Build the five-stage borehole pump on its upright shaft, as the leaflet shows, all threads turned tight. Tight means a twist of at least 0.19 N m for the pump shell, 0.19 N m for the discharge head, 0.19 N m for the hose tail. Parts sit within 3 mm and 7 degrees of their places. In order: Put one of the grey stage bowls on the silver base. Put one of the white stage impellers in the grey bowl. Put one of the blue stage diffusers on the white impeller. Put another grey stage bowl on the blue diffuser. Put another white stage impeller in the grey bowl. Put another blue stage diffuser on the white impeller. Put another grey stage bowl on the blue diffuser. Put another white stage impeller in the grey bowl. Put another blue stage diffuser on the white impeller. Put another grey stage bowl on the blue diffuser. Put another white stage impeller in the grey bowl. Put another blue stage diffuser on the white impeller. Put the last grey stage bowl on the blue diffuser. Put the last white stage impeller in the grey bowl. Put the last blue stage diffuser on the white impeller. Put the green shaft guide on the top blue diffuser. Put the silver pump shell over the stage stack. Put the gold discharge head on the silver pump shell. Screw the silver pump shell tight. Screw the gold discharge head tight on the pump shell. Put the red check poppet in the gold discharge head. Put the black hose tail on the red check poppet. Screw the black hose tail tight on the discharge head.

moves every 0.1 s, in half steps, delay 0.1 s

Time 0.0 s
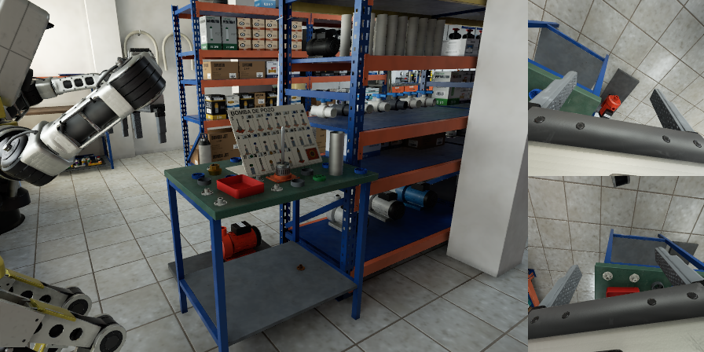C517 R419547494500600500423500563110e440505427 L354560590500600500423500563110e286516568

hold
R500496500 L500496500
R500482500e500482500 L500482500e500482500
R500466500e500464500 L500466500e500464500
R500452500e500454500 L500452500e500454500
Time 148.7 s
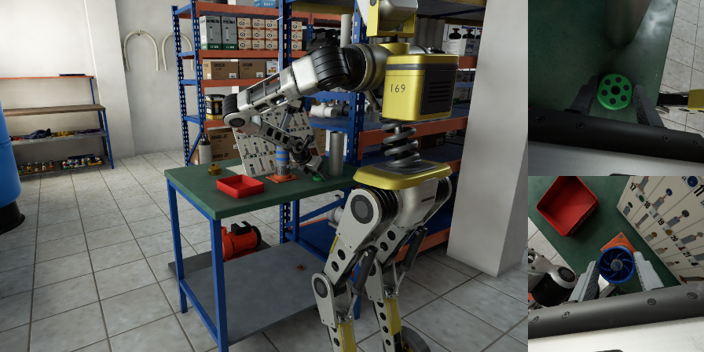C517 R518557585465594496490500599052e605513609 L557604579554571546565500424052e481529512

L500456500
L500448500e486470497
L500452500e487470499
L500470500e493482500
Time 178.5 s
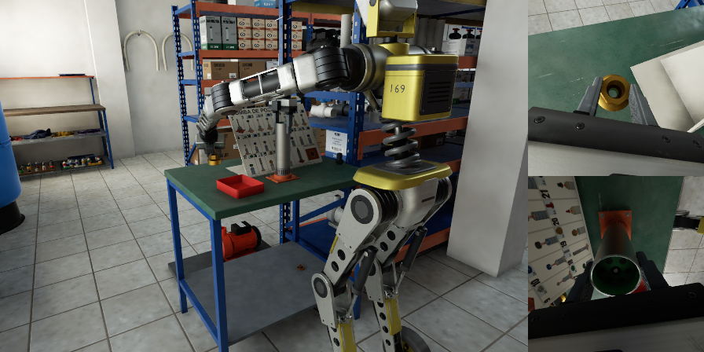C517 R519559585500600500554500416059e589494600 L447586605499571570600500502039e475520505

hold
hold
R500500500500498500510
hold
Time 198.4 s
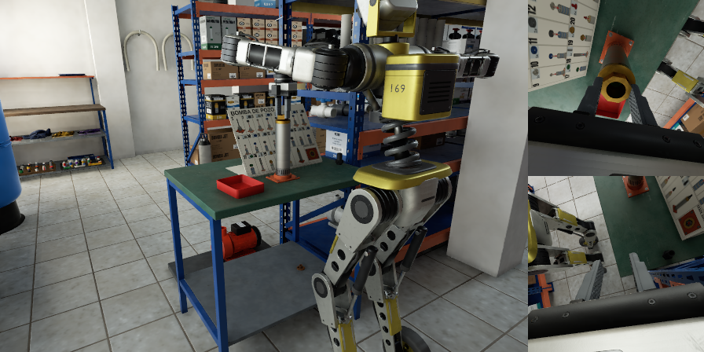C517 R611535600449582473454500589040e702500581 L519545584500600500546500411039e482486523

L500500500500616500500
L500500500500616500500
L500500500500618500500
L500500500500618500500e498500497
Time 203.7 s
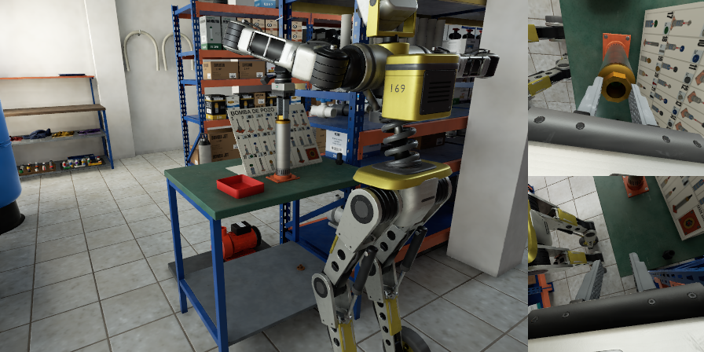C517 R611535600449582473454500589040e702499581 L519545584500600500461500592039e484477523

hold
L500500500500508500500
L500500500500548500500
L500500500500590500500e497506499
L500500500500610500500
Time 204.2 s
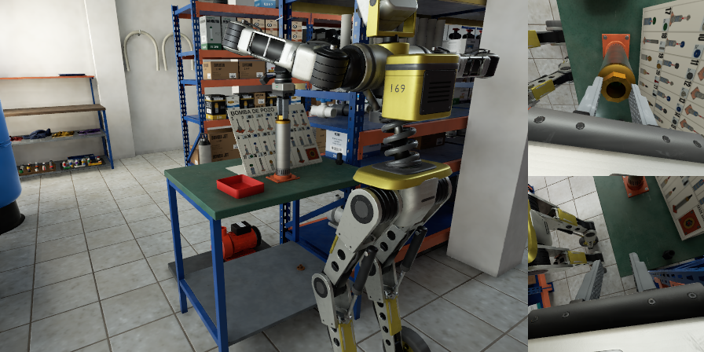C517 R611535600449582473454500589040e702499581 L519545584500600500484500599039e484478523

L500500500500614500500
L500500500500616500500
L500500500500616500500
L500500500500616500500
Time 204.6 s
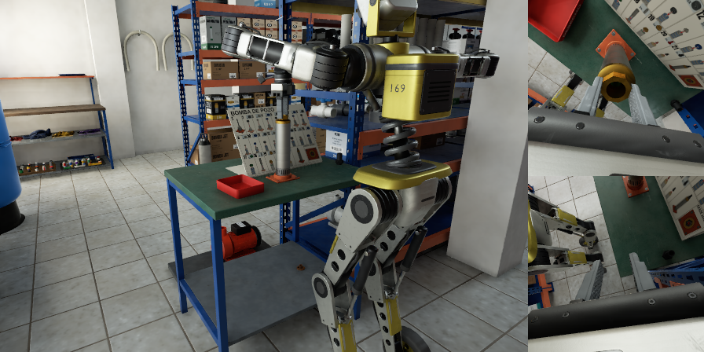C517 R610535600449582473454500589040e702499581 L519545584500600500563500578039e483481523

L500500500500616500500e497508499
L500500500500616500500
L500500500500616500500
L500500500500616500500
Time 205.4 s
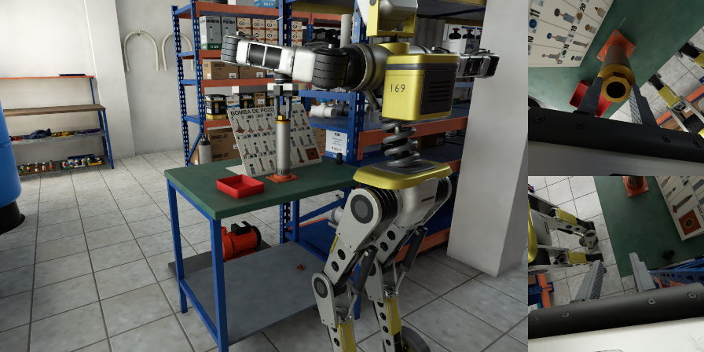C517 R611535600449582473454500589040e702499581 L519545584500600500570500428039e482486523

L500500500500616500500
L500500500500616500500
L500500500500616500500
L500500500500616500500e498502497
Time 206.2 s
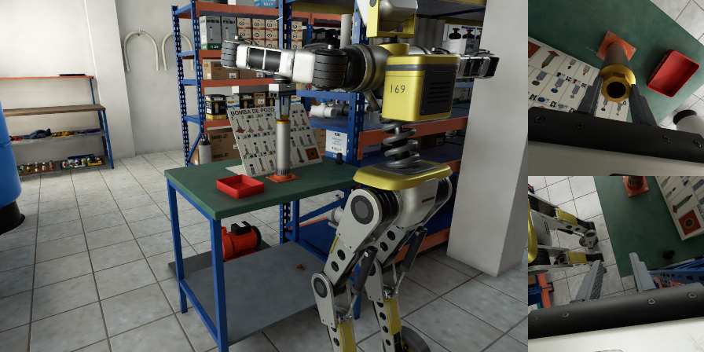C517 R611535600449582473454500589040e702500581 L519545584500600500420500440039e481490523

L500500500500614500500
L500500500500614500500
L500500500500608500500e499500498
L500500500500570500500
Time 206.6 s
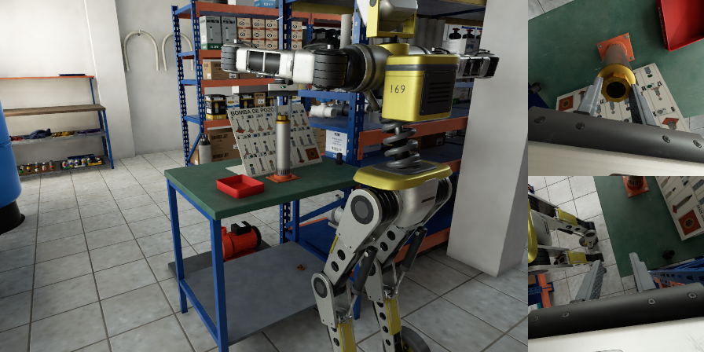C517 R611535600449582473454500589040e702500581 L519545584500600500402500519039e481491523

hold
L500500500500504500500
hold
L500500500500500500511
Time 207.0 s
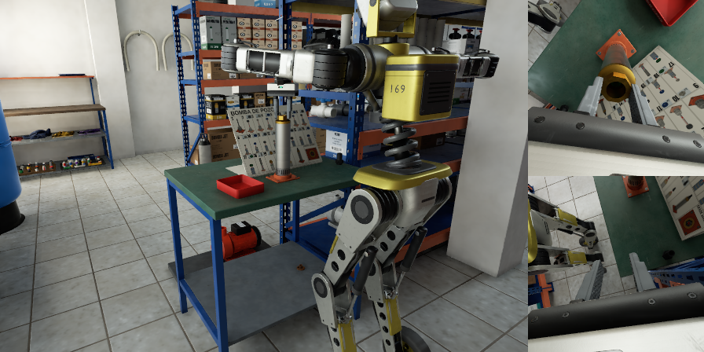C517 R611535600449582473454500589040e702500581 L519545584500600500408500539039e481491523

hold
hold
hold
L502500499500494500500
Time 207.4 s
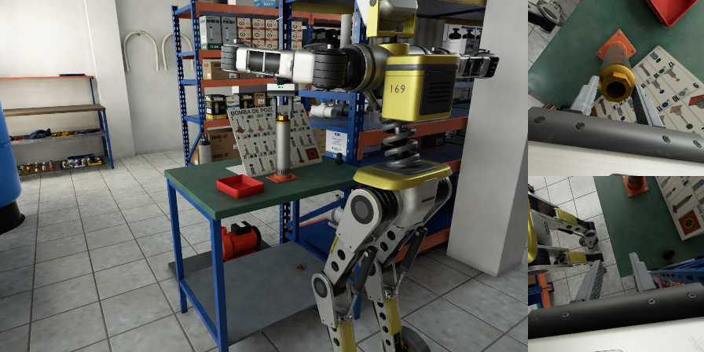C517 R611535600449582473454500589040e702500581 L519545584500600500408500539050e481491523

L500500500500456500500
L500500500500416500500
L500500500500398500500
L500500500500394500500
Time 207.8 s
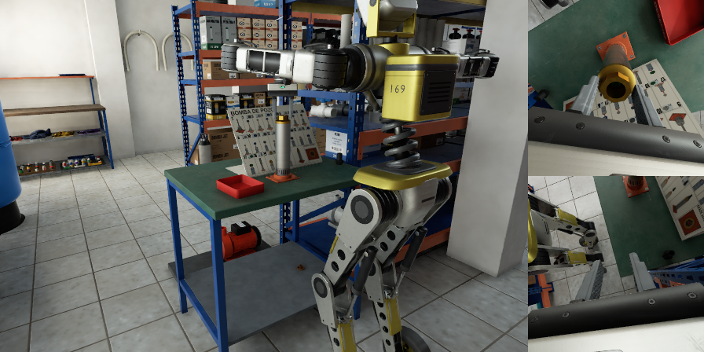C517 R611535600449582473454500589040e702500581 L519545584500600500401500490050e481491523

L500500500500392500500
L500500500500392500500e499486496
L500500500500394500500
L500500500502394499500
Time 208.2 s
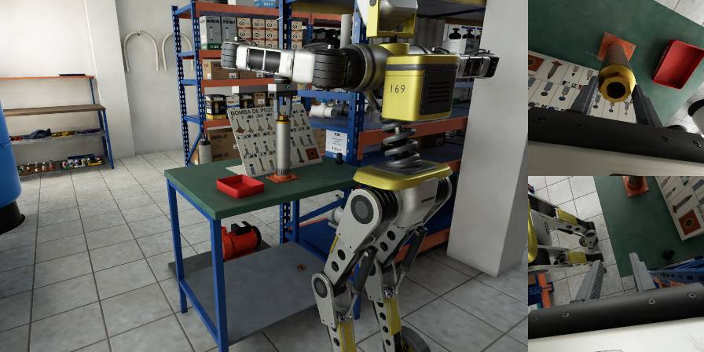C517 R611535600449582473454500589040e702499581 L519545584500600500437500423050e481489523

L500500500500392500500
L500500500500392500500
L500500500500394500500
L500500500500394500500
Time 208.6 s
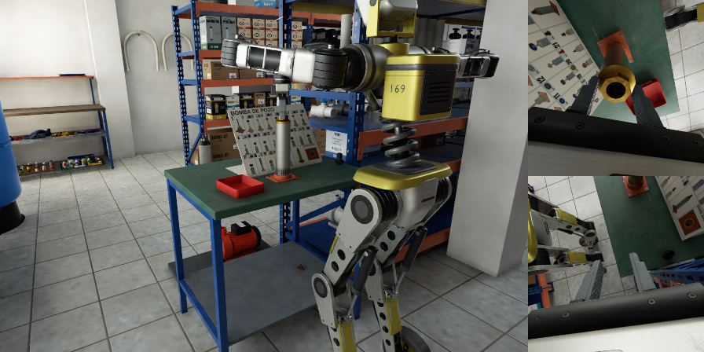C517 R611535600449582473454500589040e702499581 L519545584500600500510500401050e481488523

L500498500500392500500e502486499
L500500500502392499500
L500500500502394499500
L500500500500400500500
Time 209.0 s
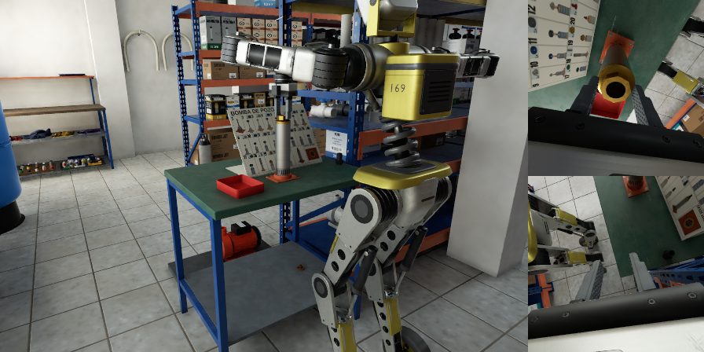C517 R611535600449582473454500589040e702499581 L519545584500600500577500437050e482486523

L500500500500436500500
L500500500500476500485
hold
L500500500
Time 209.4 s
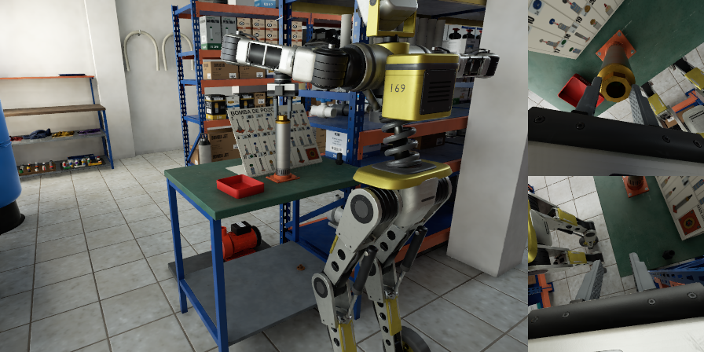C517 R611535600449582473454500589040e702499581 L519545584500600500592500461039e482485523

hold
L500500500500508500500
L500500500500550500500
L500500500500594500500e500502500
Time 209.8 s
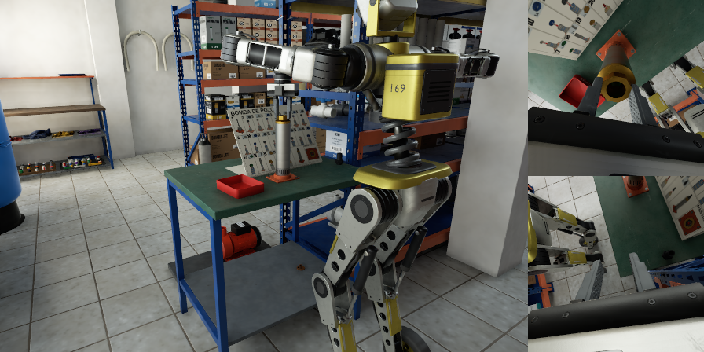C517 R611535600449582473454500589040e702499581 L519545584500600500586500448039e482486523

L500500500500614500500
L500500500500618500500
L502500499500618500500
L502500499500618500500
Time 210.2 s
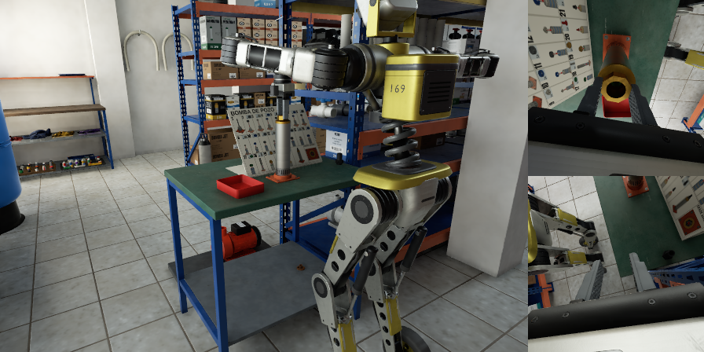C517 R610535600449582473454500589040e702499581 L519545584500600500518500402039e481488523

L502500499500620500500
L502500499500620500500e499502498
L502500499500618500500
L502500499500614500500
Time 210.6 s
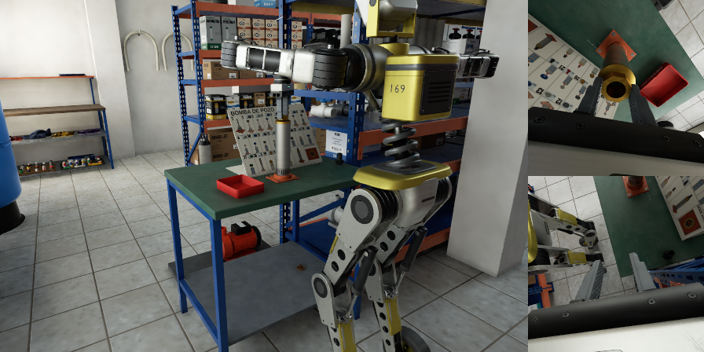C517 R611535600449582473454500589040e702500581 L519545584500600500437500423039e481489523

L502500499500596500500
L502500499500572500500
L500500500500542500500
hold
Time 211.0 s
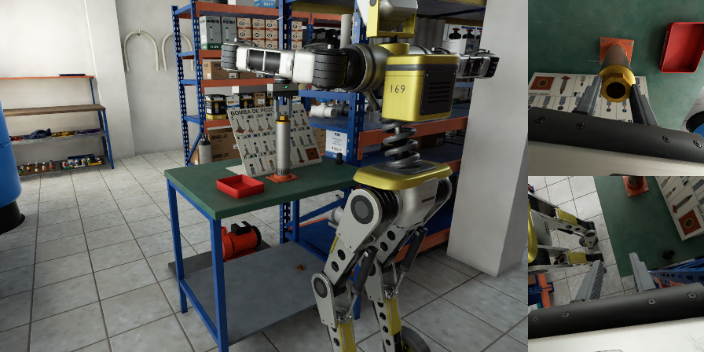C517 R611535600449582473454500589040e702500581 L519545584500600499407500464042e481490523

hold
hold
L500500500502502499514
hold
hold
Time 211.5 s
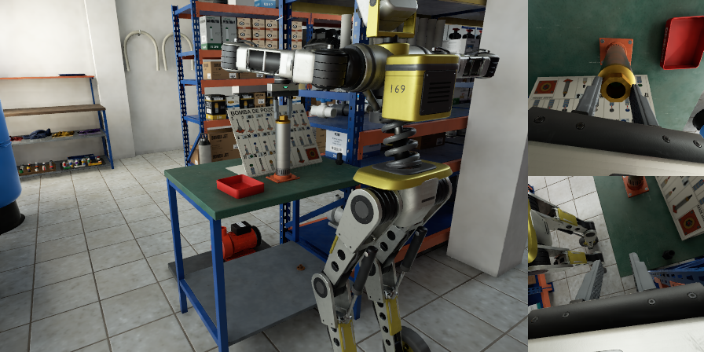C517 R611535600449582473454500589040e702500581 L519545584500600500406500465056e481491523

L500500500500502500500
hold
hold
L500492500500494500500
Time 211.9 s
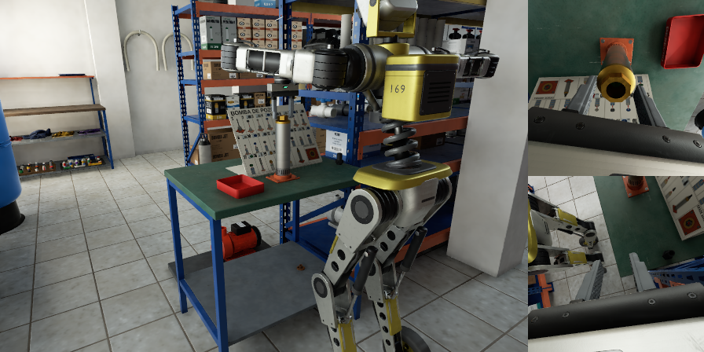C517 R611535600449582473454500589040e702500581 L519545584500600500406500466056e481491523

L500476500500482500500
L499464496500462500500
L495462486500440500500
L488472472499422498500e489476474
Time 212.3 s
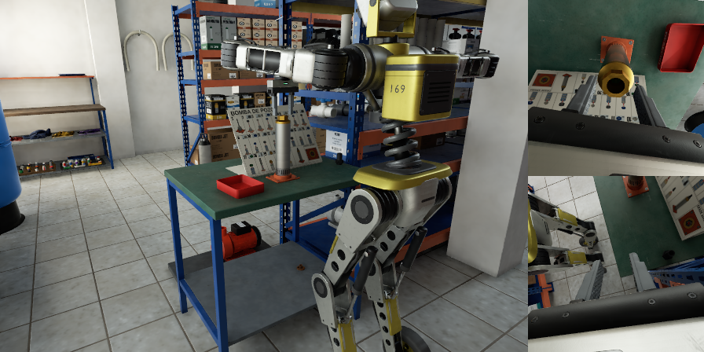C517 R611535600449582473454500589040e702500581 L519540584500600500415500448056e481487522

L483488458494406495500
L483500451491398484500
L485504450488400472500
L488502455491404462500
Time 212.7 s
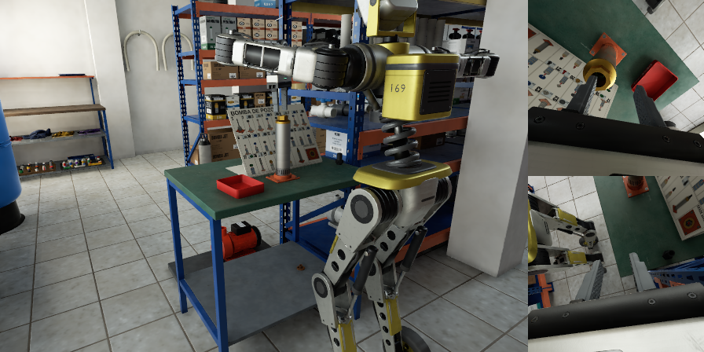C517 R611535600449582473454500589040e702499581 L516538575509600498467501406056e475487511

L491500460496410456500e468526405
L492498464504416456500e473522387
L488498469510418462500
L486498473514420468500
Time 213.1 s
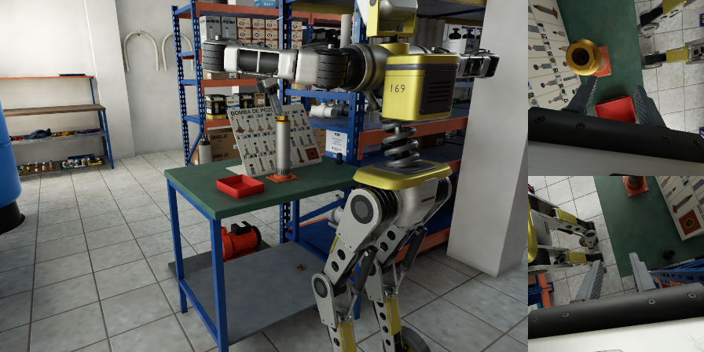C517 R611535600449582473454500589040e702499581 L514538566537592513532500405056e470493488

L483498473516420474500
L482498474515424480500
L480498475516430484500
L484500480515442490500
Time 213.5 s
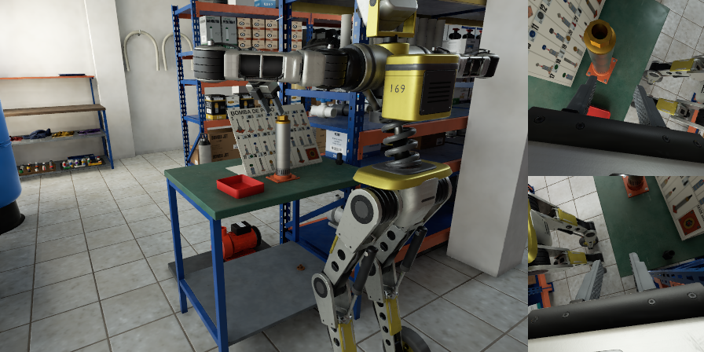C517 R611535600449582473454500589040e702499581 L510537561535582545578500438056e472497464

L487500485511458492500
L492500491507474495500
hold
hold
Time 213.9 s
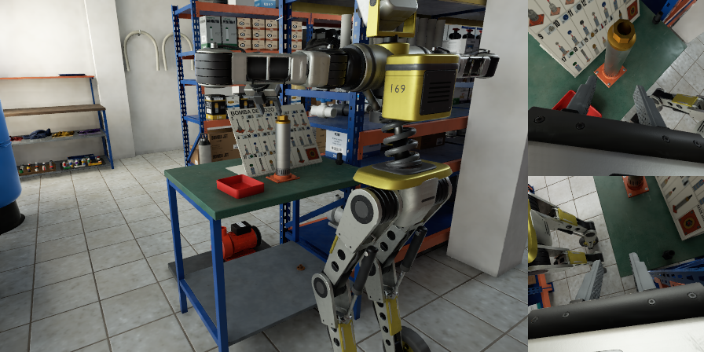C517 R611535600449582473454500589040e702499581 L508537558525576559592500462056e475498456

hold
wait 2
R501500502
R504500502500502500500
R507500503498506501500
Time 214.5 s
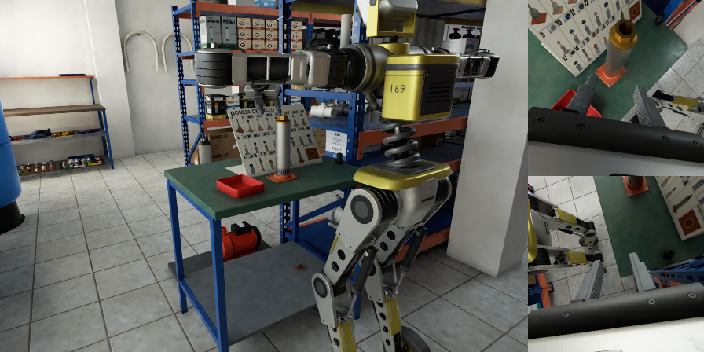C517 R611535600449582474454500589040e702499581 L508537558525577559592500462056e475498456

R509500503497508499500
R512502504497510499500
R516502506497514499500
R522502507496516498500e513488474 Le500502500
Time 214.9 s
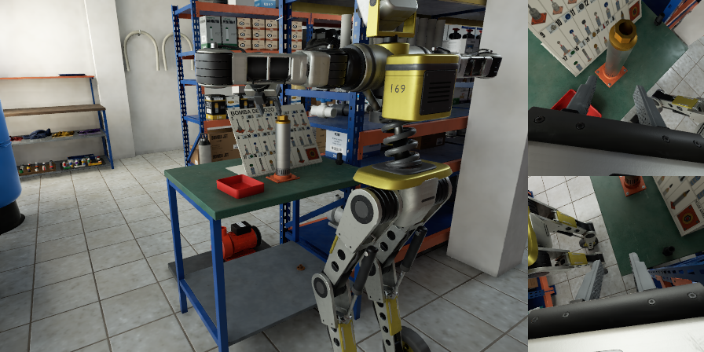C517 R613535601447581475460502592040e704500577 L508537558525577559592500461056e475498456

R526500509497518495500e512480472
R530500511498520494500e512476468
R532500512500520493500e514472464
R536498509499520491500e509468467
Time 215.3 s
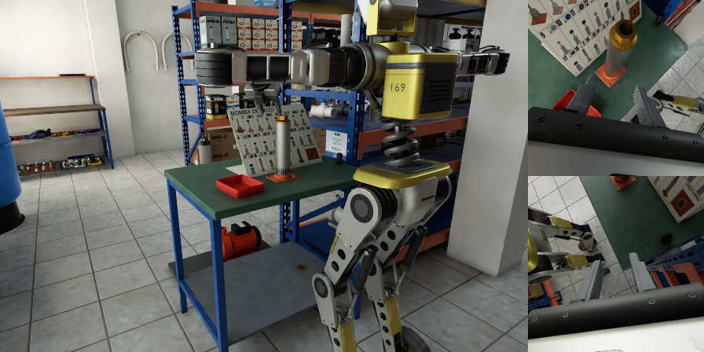C517 R619535603447583481473505596040e707495571 L508537558525577559592500461056e475499456

R536494509499520488500e506458469
R537494511500520486500e502450472
R537494511501520484500e498444472
R534492510503518483500e493442476
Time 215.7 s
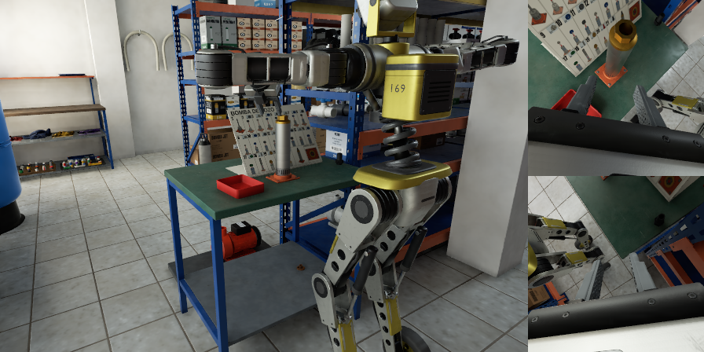C517 R627534605453587488489507599040e708485564 L508537558525577559592500461056e475499456

R528490509504514481500e487436482
R526488509504512478500e482434488
R518488509504510478500e478434493
R513488508505506479500e472434498
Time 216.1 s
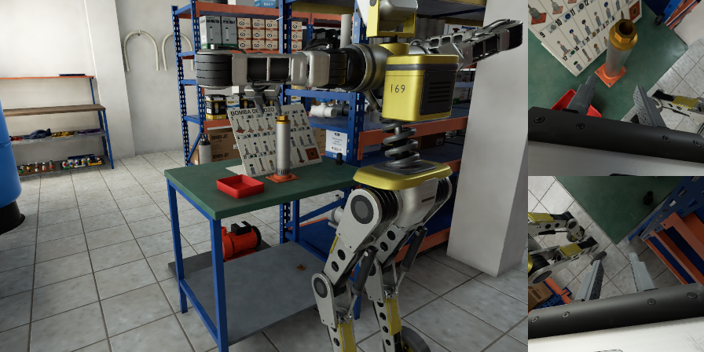C517 R633532607465594496500505600040e704471561 L508537558525577559592500462056e475499456

R508490504504502481500e468438503
R502492503504500481500e466442507
R497494502504500481500e462448512
R492496503503498483500e463456513
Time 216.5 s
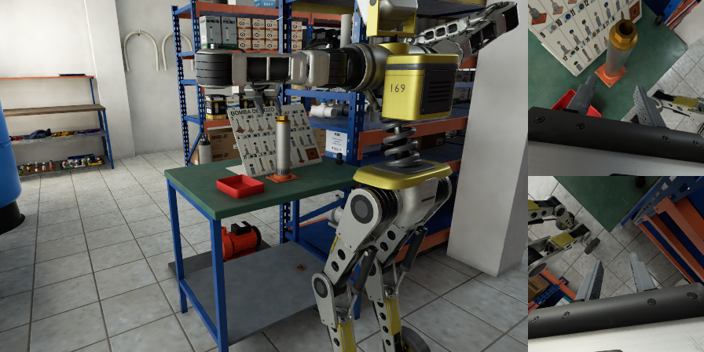C517 R634530608480598499502502600040e697458563 L508537558525577559592500462056e475499456

R490498500503496486500e466462514
R490500500501496487500e469468514
R490500500500496490500e471474515
R490500500500496493500e478482510
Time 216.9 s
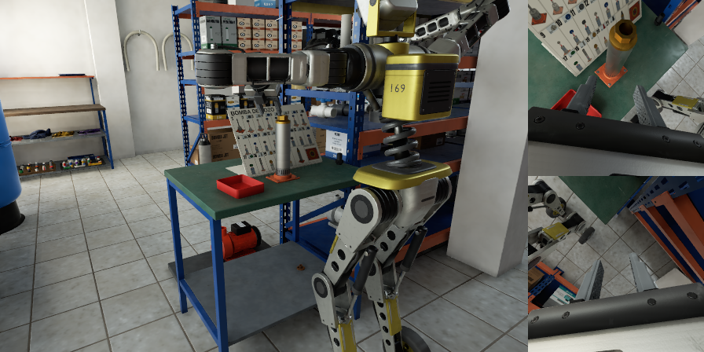C517 R632530608491600500500500600040e690451566 L508537558525577559592500461056e475499456

R494500499501498494500
R496502498501498497500
hold
hold
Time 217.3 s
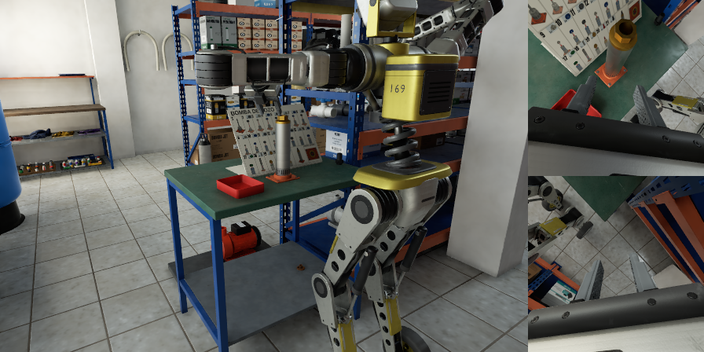C517 R630530608494600500498500600040e687449567 L508537558525577559592500461056e475499456

hold
B500500501
B500500507
B500500516
B500500526
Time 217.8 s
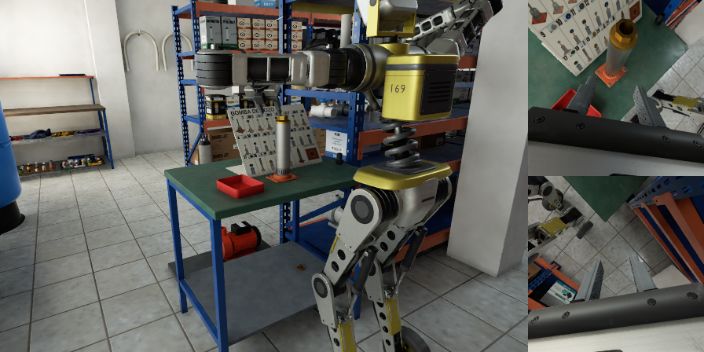C517 R629530608494600500496500600040e686450569 L507537557524577559593500463056e476499453

R498500501 L499500498 B500500535
B500500544
B500500553
B500500560
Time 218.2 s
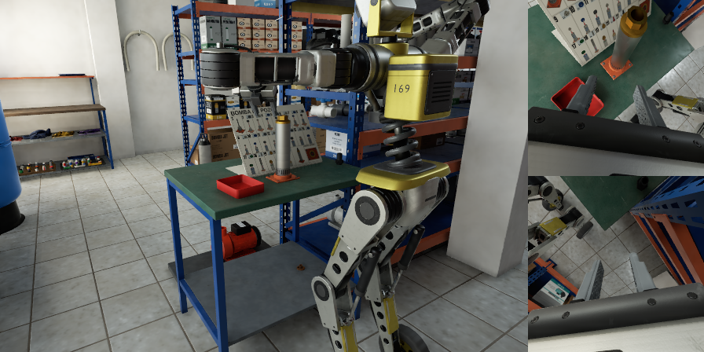C517 R617530611494600499485500599040e677450580 L502537546517577562596500473056e483499438

L499500498 B500500566
R497500499 B500500571
B500500576
B500500580
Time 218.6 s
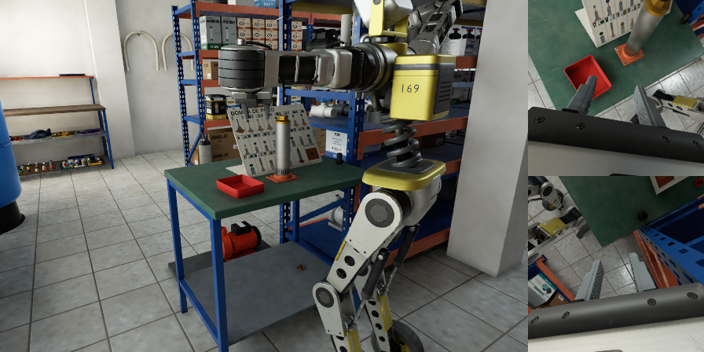C517 R595530613494600498466500594040e659449595 L495537526504577564600500493056e499499416

B500500582
B500500583
B500500582
B500500581
